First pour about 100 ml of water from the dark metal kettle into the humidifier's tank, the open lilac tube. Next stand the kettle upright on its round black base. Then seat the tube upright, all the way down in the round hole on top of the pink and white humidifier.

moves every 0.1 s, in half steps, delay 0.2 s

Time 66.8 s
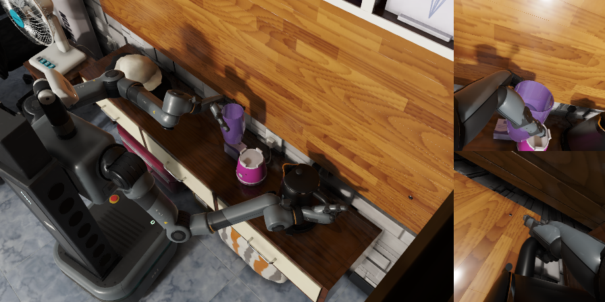C553 R580803424570484570572510431000t569594579i523530570m506534561r487545569e444834415 L494778493569563464454500411087t517506624i528400625m506407626r483406621e379775539

R497508500 Li506508502m497509500r500498500
R499504499 Li506507501m497509499
R500504500 Li506507501m497509499r500501500
Li506507501m497509499r500502500
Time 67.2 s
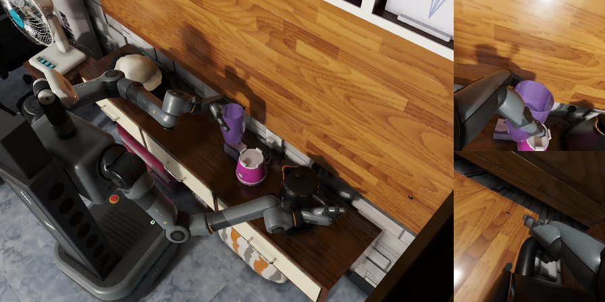C553 R580806424570484570572510431000t569594579i523530570m506534561r487545570e443834416 L494778493569563464454500411087t517506624i528400625m506407626r483406621e379775539

Li506508502m497509500
Li506508502m497509500r500499500
R497506500501500499500i500502498m500502499r500499499 L500498500i506508502m497509500r500498500
Ri501511515m500506519r500504513 L501498499500502500500t501480503i506507501m497509499
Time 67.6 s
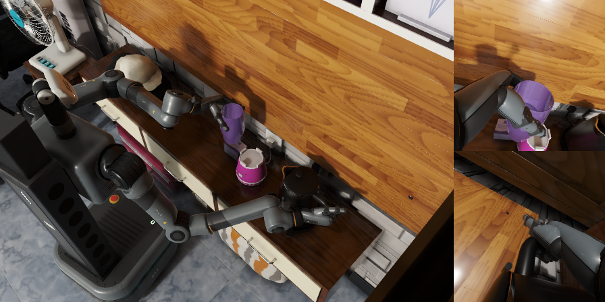C553 R580807424570484570572511431000t569594579i523530570m506534560r487545570e443834415 L493778493569563464454500411087t517506624i528400625m506407626r483407621e379775539

R500508500i502532528m500526541r499520529 L507498496499508501500i506507501m497509499r500501500
Ri503546531m500547545r498533532 L514498491499512501500i506508501m497509499r500502500
Ri503540517 L521498487500518500500i506508502m497509500
Ri502522506m500526509 L525496480500524500500i506508502m497509500r500499500e506486494
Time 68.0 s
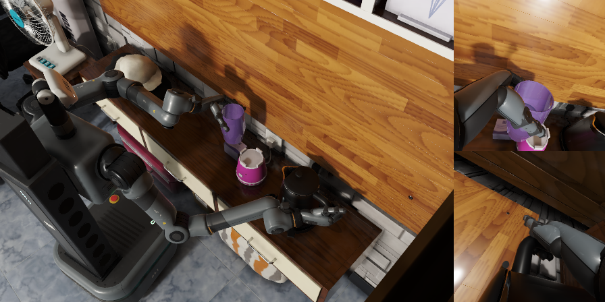C553 R580807424569483570572510431000t568594579i525550593m506547592r486555592e443834415 L495778492567563461450499413087t516506624i528400625m506407626r483406621e379775539

R500502497m500511502r500506502 L531498477500528500500i506508502m497509500r500498500e504474496
R500504489t498501500i500502501 L538498473500532500500t503480503i506507501m497509499e510460490
R500504477r500501500 L539502472500534500500i506507501m497510499r500501500e511456486
R498504462e499496484 L538514470499530499500i506507501m497509499r500503500e514458480
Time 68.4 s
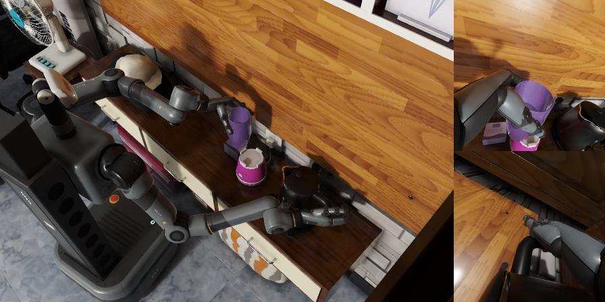C553 R580808423570484570572511431000t567595579i527581604m506584611r484578606e443834414 L502779487557563448433499426087t516506624i528400625m506407626r483405621e380770537

R494504449t501500500e491482443 L532530476499524499500i506508502m497509500r500502500e513468479
R488502443t501500500e484476425 L524538484500516500500i506508502m497509500r500498500e511478480
R483494441500498500500e480476432 L514536489i506508502m497509500e508486486
R470476439 L507528493500502500500i506507501m497509499e503494492
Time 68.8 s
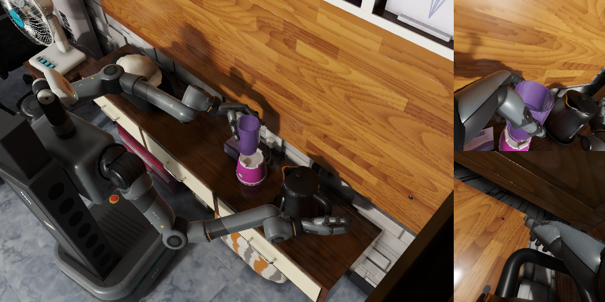C553 R579809414570484570572511431000t567595579i527581604m506585611r484579605e442832408 L508783482547563438421499439087t517506624i528400625m506407626r483407621e383764533

R462466439 L504514499500502500500i506507501m497509499r500502500e504496493
R462464445 L501504501i506507501m497509499r500504500e499494499
R467468456 Li506508502m497509500r500502500
R479478470 Li506508502m497509500r500497500
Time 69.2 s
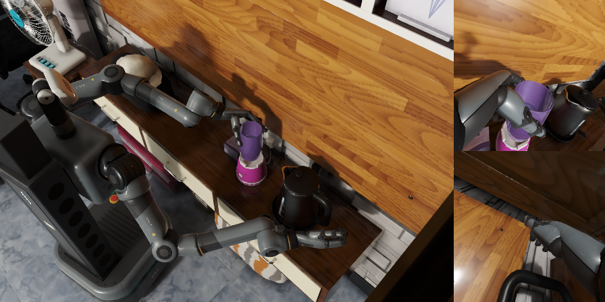C553 R572803400569483570572511431000t567595579i527581604m506585611r484579605e434827392 L510789480545563437419499441087t517506624i528400625m506407626r483407621e384762531

R487488485 Li506508502m497509500
R493494493 Li506507501m497509499r500498500
Li506507501m497509499r500504500
R500498500 Li506507501m497509499
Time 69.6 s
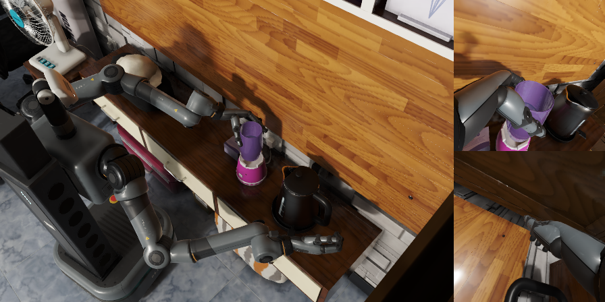C553 R568800396569483570572511432000t567595579i527581604m506585611r484579605e431825388 L510789480546563437420499441086t517506624i528400626m506407626r483405621e384762531

Li506508502m497509500r500501500
Li506508502m497509500r500497500
Li506508501m497509499
R500500500 L500498500i506507501m497509499
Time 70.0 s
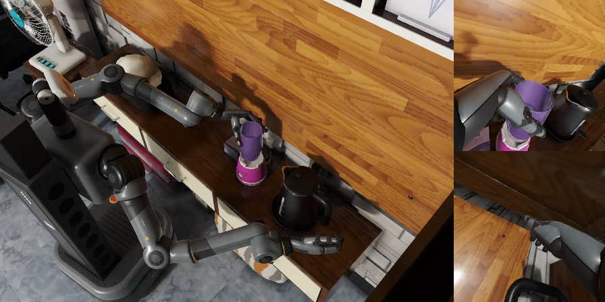C553 R568800396569483570572511432000t567595579i527581604m506585611r484579605e431825387 L510789480546563437420499441086t517506624i528400626m506407626r483407621e384762531

R503500500 Li506507501m497509499r500502500
L500498500i506508502m497509500r500503500
L500498500i506508502m497509500r500502500
Li506507501m497509499r500498500
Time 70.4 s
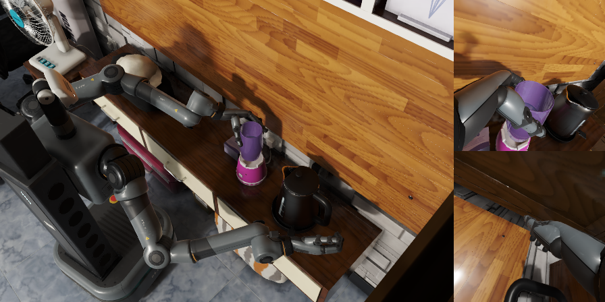C553 R569800396569483570572511432000t567595579i527581604m506585611r484579605e431824387 L510789480546563437420499441087t517506624i528400625m506407626r483406621e384762531

Li506507501m497509499
L499502501500500497500i506507501m497509499
L497506503i506508502m497509500r500502500e499498504
L494512506500500497500i506508502m497509500r500503500e494492509
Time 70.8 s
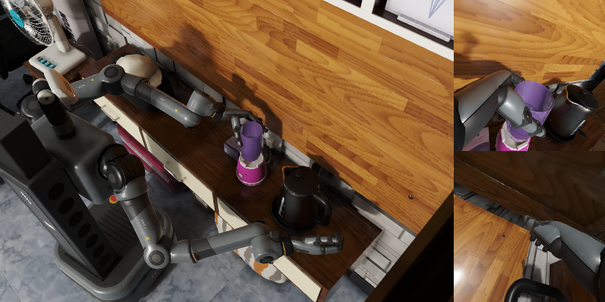C553 R569800395569483570572511432000t567595579i527581604m506585611r484579605e431824387 L510789480546563437420499441087t517506624i528400625m506407626r483405621e384763531

L494516506500500497500i506508502m497509500r500501500e493496510
L496520504i506507501m497509499r500497500e496504507
L499518501i506507501m497509499e497502503
L499520499i506507501m497509499r500499500e503502497
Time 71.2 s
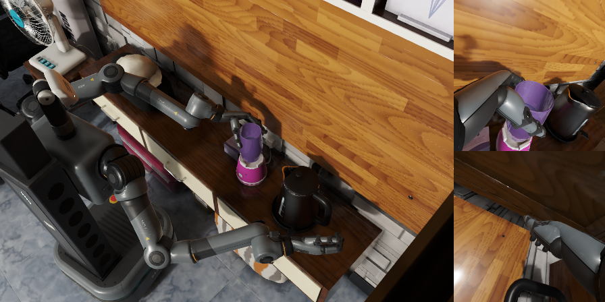C553 R569800396569483570572511432000t567595579i527581604m506585611r484579605e431824387 L510793481547562437420501440087t517506624i528400626m506407626r483407621e383762532

L499518499i506508502m497509500r500504500e503502497
L499514501i506508502m497509500e501500499
L499510501i506508501m497509499r500501500e503496497
Li506507501m497509499r500497500e503494497
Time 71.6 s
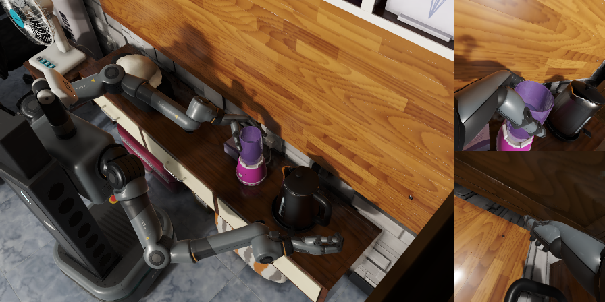C553 R569801396569483570572511432000t567595579i527581604m506585611r484579605e431824387 L509797481547562437420501440086t516506624i528400626m506407626r483407621e383763532

L497502500i506507501m497509499
Li506508502m497509500
Li506508502m497509500r500503500
Li506508502m497509500
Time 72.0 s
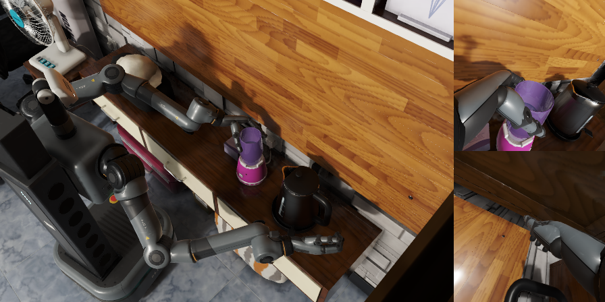C553 R569800396569483570572511432000t567595579i527581604m506585611r484579605e431824387 L509798481547562437420501441087t516506624i528400625m506407626r483405621e383762532

Lt503480503i506507501m497510499r500502500
Li506507501m497510499r500497500
Lt504480503i506508501m497510499r499497500
Lt503480503i506508502m497509500r500498500
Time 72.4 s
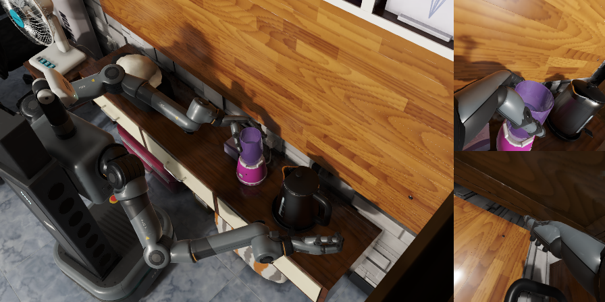C553 R569800396569483570572511432000t567595579i527581604m506585611r484579605e431824387 L509798481547562437420501441087t516506624i528400625m506407626r483407621e383763532

Li506508502m497509500r500503500
Li506508502m497509500r500504500
Li506508501m497510499r500502500
Li506508501m497510499r500497500
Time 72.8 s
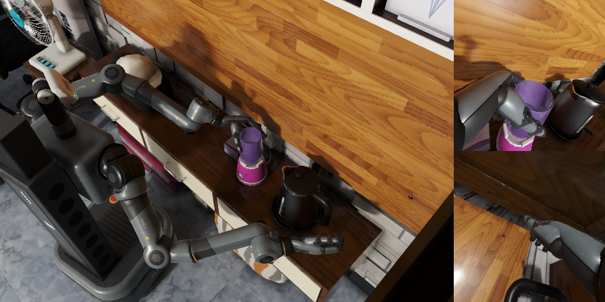C553 R569800396569483570572511432000t567595579i527581604m506585611r484579605e431824387 L509798481547562437420501441087t516506624i528400625m506407626r483407621e383763532

Lt504480503i506508501m497510499r499497500
Lt503480503i506508502m497509500r500498500
Li506508502m497509500r500503500e503492497
L499502499i506508502m497509500r500504500e500488497
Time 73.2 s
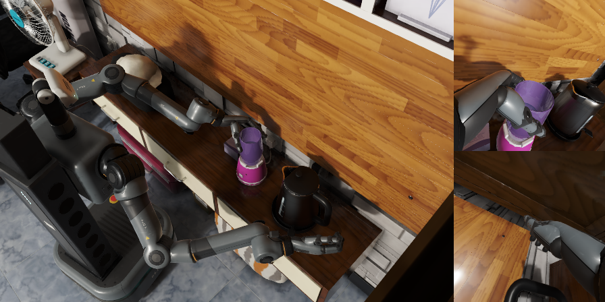C553 R569800396569483570572511432000t567595579i527581604m506585611r484579605e431824387 L509798481547562437420501441087t517506624i528400625m506407626r483405621e383763532

L500504500t501490502i502503501m498505500r500501500e501492496
Lt500501500i500499500m500501500r500497500e499494499
Lm500499500r500496500
L499502499500500500500t499501500i500499500m500499500r500496500
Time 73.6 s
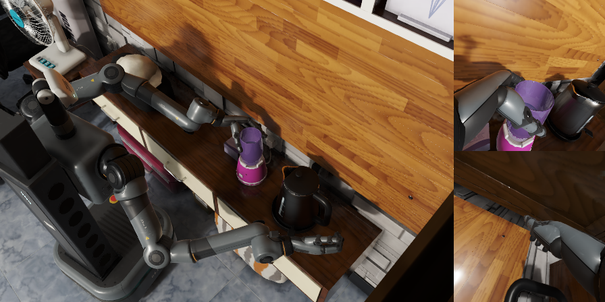C553 R569800396569483570572511432000t567595579i527581604m506585611r484579605e431824387 L510798481547562437420501440088t518506624i529399625m506406626r483407621e384761531

Lt499500500i500499500m500498500r500497500
Lt500501500i500498499m500498500r500497500
Lt500506497i501492496m500486498r499490499
Lt500512493i502486492m500483495r498484496
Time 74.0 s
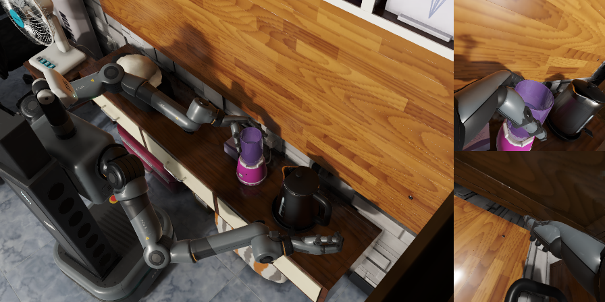C553 R569800396569483570572511432000t567595579i527581604m506585611r484579605e431824387 L509798481547562437420501440095t517511623i529396624m506403626r483402621e384761531

Lt500518491i503478484m500480491r498482492
Lt500513494i502484487m500487492r499489494
Li501493495m500492495r499492495
Li500502502
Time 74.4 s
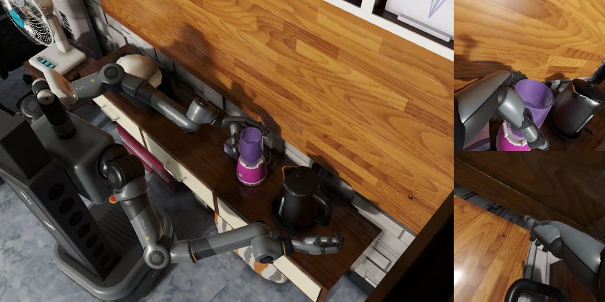C553 R569800395569483570572511432000t567595579i527581604m506585611r484579605e431824387 L509799481547562437420501441096t517524617i531379614m506384619r481385616e384761531

Li499505504
hold
hold
hold
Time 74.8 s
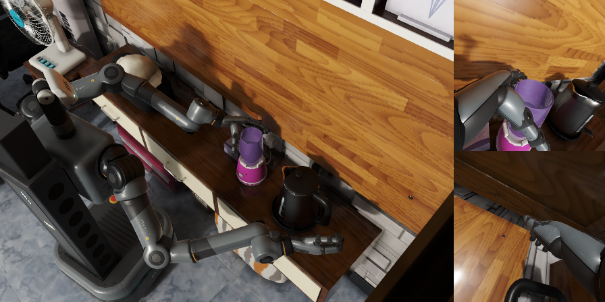C553 R569800395569483570572511432000t567595579i527581604m506585611r484579605e431824387 L509799481547562437420501440096t517529614i531379614m506379616r481379612e384761531

hold
hold
L497498503
L494494506e494484506
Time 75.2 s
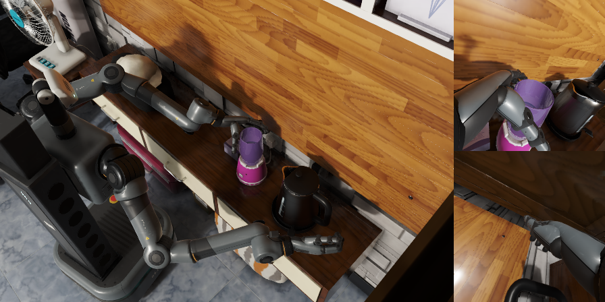C553 R569800395569483570572511432000t567595579i527581604m506585611r484579605e431824387 L509799481547562437420501440096t517529614i531380614m506379616r481379612e384761531

L490488513e492478511
L485480518e486478520
L482476521e483478523
L480474523
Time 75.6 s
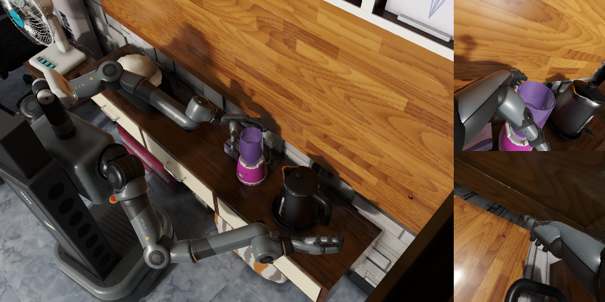C553 R569800395569483570572511432000t567595579i527581604m506585611r484579605e431824387 L508797483547562437420501440096t517529614i531380614m506379616r481379612e383759533

L479470524
L473464527
L468456530
L462450533
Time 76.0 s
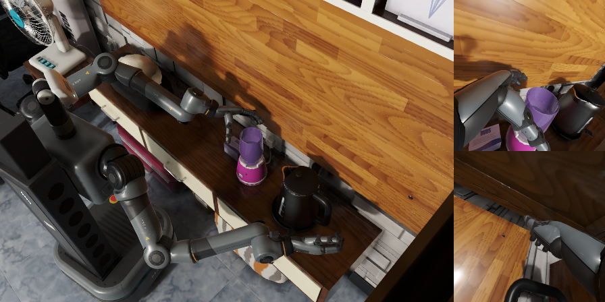C553 R569800396569483570572511432000t567595579i527581604m506585611r484579605e431824387 L504791488547562437420501440096t517529614i531380614m506379616r481379612e379754538

L463450531e461452526
L470458527e466456517
L479470518
L486482511
